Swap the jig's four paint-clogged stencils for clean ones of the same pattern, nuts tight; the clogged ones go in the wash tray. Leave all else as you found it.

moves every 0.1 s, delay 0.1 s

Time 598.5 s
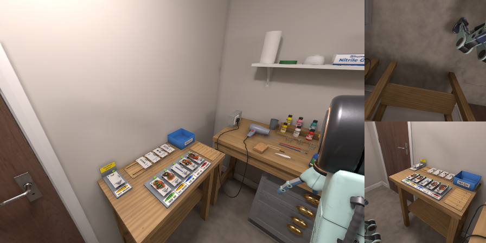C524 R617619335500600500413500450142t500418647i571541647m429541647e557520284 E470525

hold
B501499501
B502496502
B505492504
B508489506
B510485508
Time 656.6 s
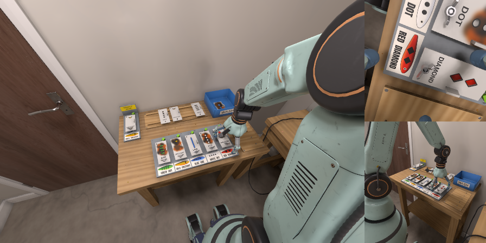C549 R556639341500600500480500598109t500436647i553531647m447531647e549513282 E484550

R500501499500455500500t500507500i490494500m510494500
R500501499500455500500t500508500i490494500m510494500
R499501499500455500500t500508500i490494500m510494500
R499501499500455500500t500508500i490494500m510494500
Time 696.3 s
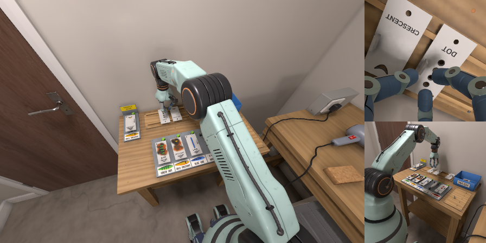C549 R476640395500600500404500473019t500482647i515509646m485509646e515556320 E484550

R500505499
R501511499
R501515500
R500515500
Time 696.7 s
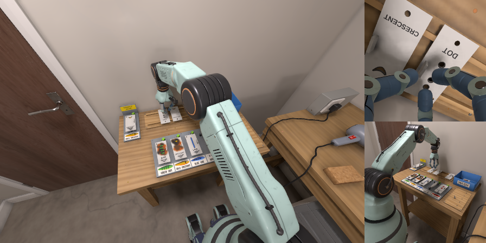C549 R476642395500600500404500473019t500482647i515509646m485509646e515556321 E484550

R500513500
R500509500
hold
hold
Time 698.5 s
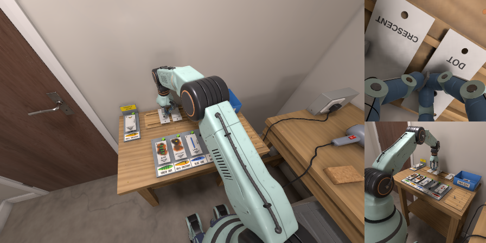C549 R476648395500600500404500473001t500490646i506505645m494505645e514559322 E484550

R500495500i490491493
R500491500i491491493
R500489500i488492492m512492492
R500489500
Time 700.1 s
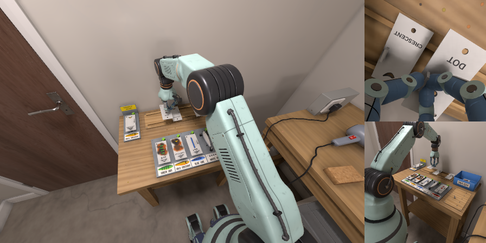C549 R483635390500600500404500473001t500490646i506505645m494505644e519546316 E484550

R548500465499500498500
R548500465499500498500
R548500465499500498500
R548499464499500497500
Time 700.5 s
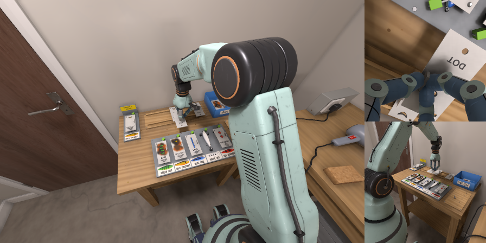C549 R504634375501600500404501473001t500490646i506505645m494505644e530530304 E484550

R548499464
R547500465499500498500
R545501467499500498500
R540503471499500498500
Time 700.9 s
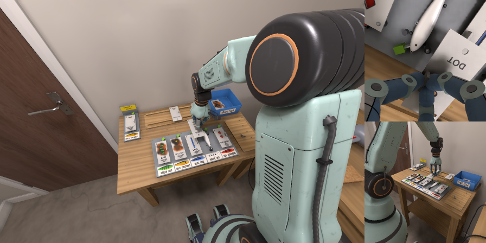C549 R524634360503600500404503474001t500490646i506505645m494505644e539519293 E484550

R528511480
R517518488
R508519494499500499500
R502513499
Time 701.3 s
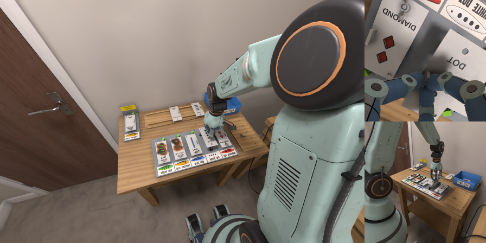C549 R537639350505600499404504474001t500490646i506505645m494505644e543517289 E484550

R500507500
hold
hold
hold
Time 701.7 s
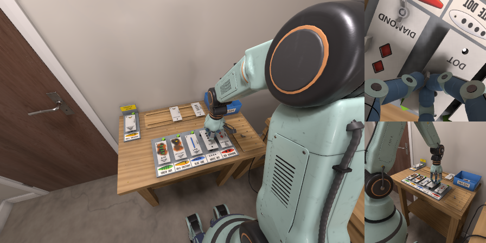C549 R538643350505600499404505473001t500490646i506505645m494505644e543518291 E484550

R499500501500500499500
R499501501
R499502500
R500503500
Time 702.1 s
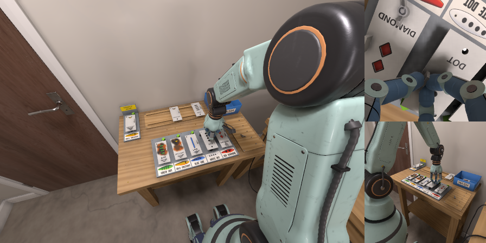C549 R538643350506600499404506473001t500490646i506505645m494505644e542518291 E484550

R500503500
R500503500
R500503500
R500504500
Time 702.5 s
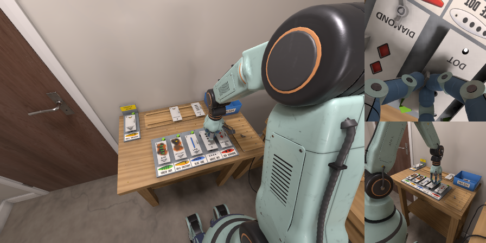C549 R538644350506600499404506473001t500490646i506505645m494505644e542518292 E484550

R500504500
R500504500
R500503500
R500503500
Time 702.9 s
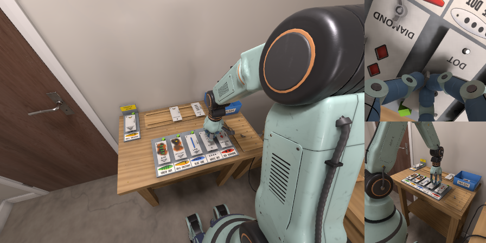C549 R538646350506600499404506473001t500490646i506505645m494505644e542519293 E484550

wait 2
Rt500509495i491494494m509493494
R500500500t500503498i497498498m503498498
Rt500499500i501500500m499501500
R500499500t500497500i503502500m497502500
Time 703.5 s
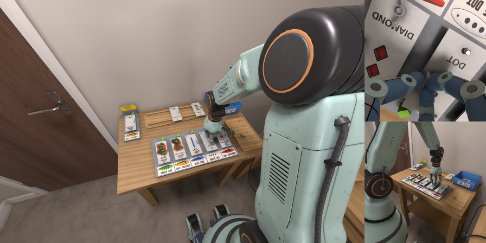C549 R538646350506600499404506473002t500490646i506506645m494506645e542519293 E484550

Rt500495500i504502500m496502500
R500498500t500485500i514507501m487506501
R501494500500500501500t500487500i514506501m487506501
R501489500501500502500i511505501m489505501
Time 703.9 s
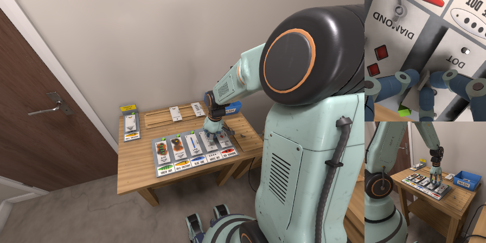C549 R538645350506600499404506473019t500480646i514509645m487509645e542519293 E484550

R500486500501500503500t500497500m494502501
R500486500500500503500
R500489500500500503500
R500492500
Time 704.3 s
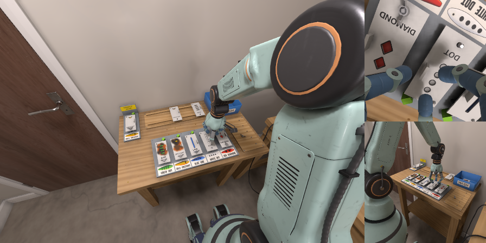C549 R538640350502600500404502473035t500474646i522513646m479513646e543517289 E484550

R501496500500500501500
hold
hold
hold
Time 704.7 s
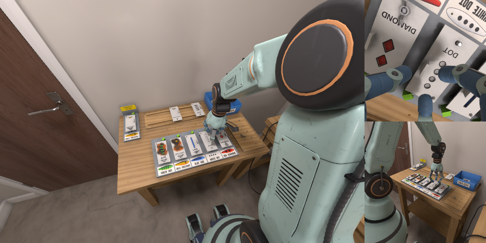C549 R538638350500600500404500473035t500474646i522513646m478512646e544516287 E484550

Rt500498501i503501501m497502501
Rt500484505i515508505m485508505
Rt500464505i532518505m468518505
Rt500453501i542524501m458524501
Rt500458496i537521496m463521496
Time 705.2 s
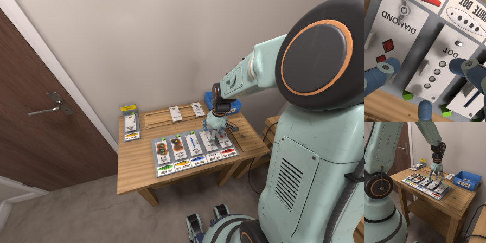C549 R538638350500600500404500473080t500451652i541524652m459523652e544516287 E484550

Rt500476495
Ri510506496m490506496
hold
Rt500499499
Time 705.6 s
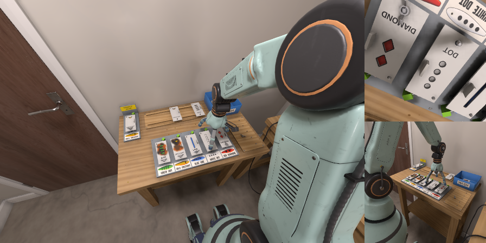C549 R538638350500600500404500473142t500419647i570540647m430540647e544516287 E484550

R501500500500503500500t500512500i490494500m510495500
R505500501500508500500m510494500
R509500502500517500500t500511500i490494500m510494500
R513500502500528500500t500507499i491495499m509495499
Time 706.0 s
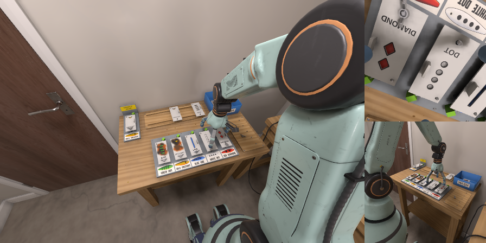C549 R539638350500600500402500482126t500429647i562535647m439536647e544516288 E484550

R518500502500536500500t500505499i491495499m509495499
R522500503500540500500t500505500i491495500m510495500
R525500504500541500500t500506500i490494500m510494500
R528500505500541500500t500507500i489494500m511494500
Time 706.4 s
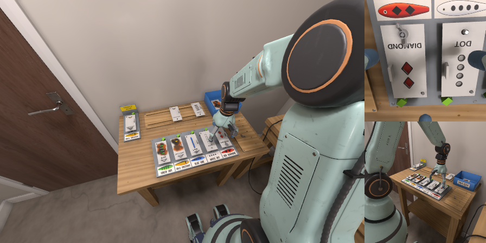C549 R548638351500600500407500536106t500436647i552530647m449530646e546516288 E484550

R532500505500541499500t500508500i490494500m510494500
R533500505500541499500t500508500i490494498m510494498
R534500504500542500500t500508500i490494494m510494494
R533500504500541500500t500509500i490494491m510494491
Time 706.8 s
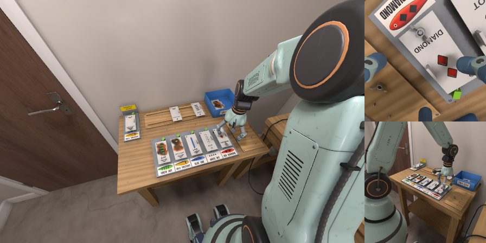C549 R561638353500600500446500584081t500445647i540523646m461523646e550517290 E484550

R533501505500541499500t500509500i489494488m511493488
R531502505500541499500t500511495i490494491m510494491
R527504504500541499500t500512491i490495495m509495495
R524507503500541499500t500512488i492496498m508496498
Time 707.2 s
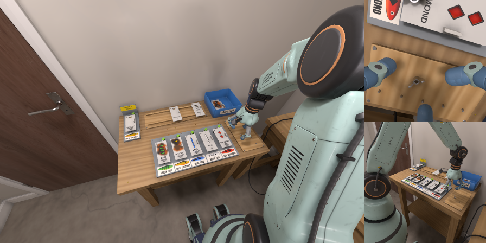C549 R575639355500600500505500600053t500457645i526515634m474515634e555519293 E484550

R518510503501537499500t500513490m505497499
R511513502501530500500t500510494
R506514501500520500500t500507497i499499500m501499500
R502513500500509500500t500505499
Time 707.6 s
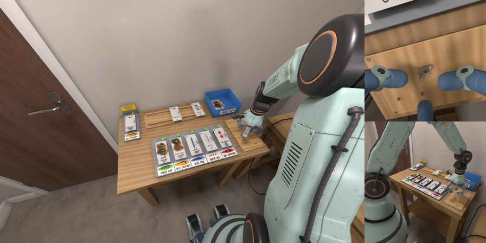C549 R582644356499600500553500585034t500472633i520512632m480512632e559521297 E484550

R500510500t500504500
R500507499500500500500t500495502i497498499m503498499
R500504500t500502500i500499500m501500500
hold
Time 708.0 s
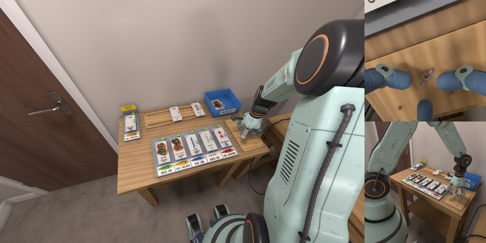C549 R582647356500600500557500582031t500473634i519511632m481511632e560523300 E484550

Rm499501501
Ri501501500
hold
R501503500
R502509501500499500500
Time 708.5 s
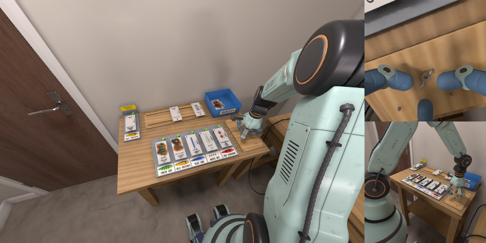C549 R582648357500600500556500583029t500477633i520511632m481511633e560524300 E484550

R502513502500498500500
R501515501
R500514500
R500512500
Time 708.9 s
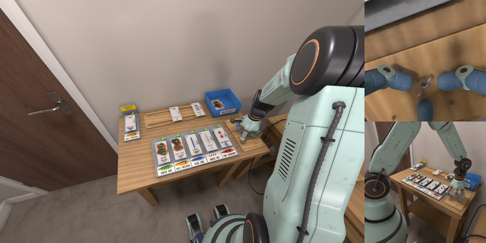C549 R583653357500600500555500584029t500477633i520511632m481511633e561526303 E484550

R500508500
hold
hold
Rt500505500i496498500m504498500
hold
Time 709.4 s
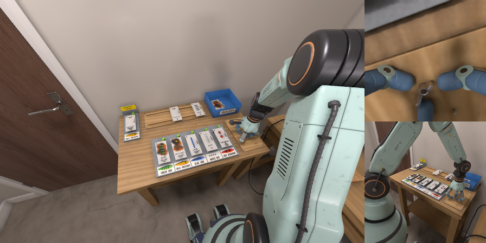C549 R583656357500600500555500584029t500477632i520511632m481511632e562527305 E484550

hold
Rt500503501i496498501m504498501
Rt500503501i496498501m504498501
hold
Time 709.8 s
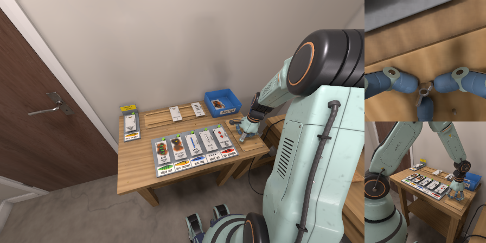C549 R583656357500600500555500584020t500482632i516509632m485509632e562527305 E484550

Rt500504500i496497500m504497500
Rt500504500i496497500m504497500
Rt500504500i496497500m504497500
Rt500499500i496497500m499500500
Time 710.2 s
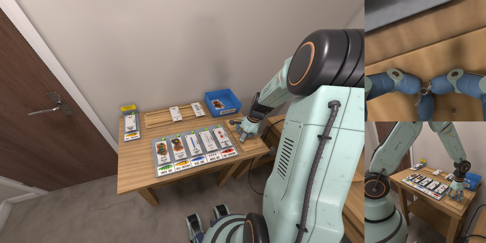C549 R583656357500600500555500584011t500486633i512507632m489507632e562527305 E484550

Rt500498500i496497500
Rt500501499i499499499m501499499
Rt500504498i498499498m504497498
hold
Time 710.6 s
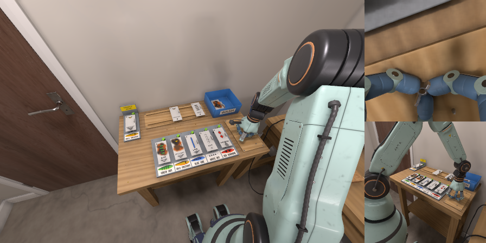C549 R583656357500600500555500584010t500485632i509505633m489507632e562527305 E484550

R500500500m504497498
R500496500t500503499i498498499
R500491500
R500485500
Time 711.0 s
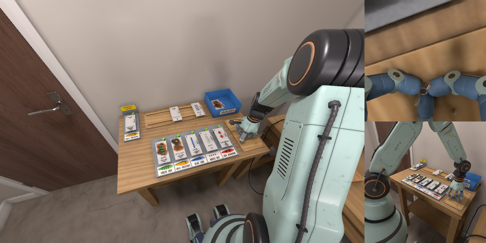C549 R583655357500600500555500584008t500486632i509506632m490506632e562527304 E484550

R500485500
R500489500
R501493500
hold
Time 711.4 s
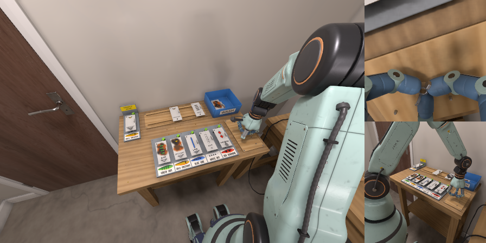C549 R583650357500600500555500584008t500486632i509506632m490506632e561525301 E484550

hold
hold
R499491500
R497483499500499500500
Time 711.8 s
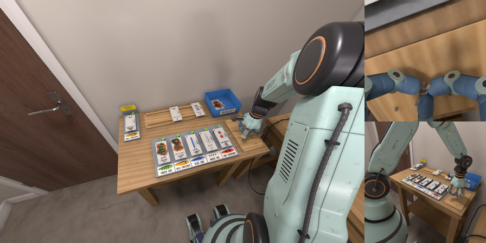C549 R583648357500600500555500584008t500486633i509506632m490506632e561524301 E484550

R486479494500494500500
R471480487500489500500
R457486481500480500500
R448495477499473500500
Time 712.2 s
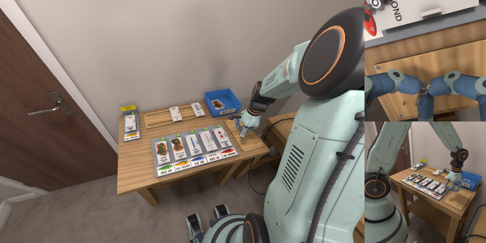C549 R574640353500600500544500590008t500486633i509506632m490506632e557519294 E484550

R445499476499470500500
R445500475499469501500i499497499m502497498
R449501477499469501500
R453503479499470501500
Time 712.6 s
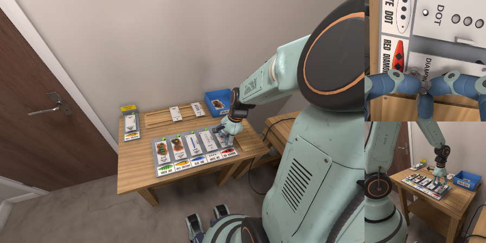C549 R551639342500600500500500600008t500486633i509506632m490506632e548514284 E484550

R463509484500476502500
R474514488500481502500
R487515494500490501500
R497513499
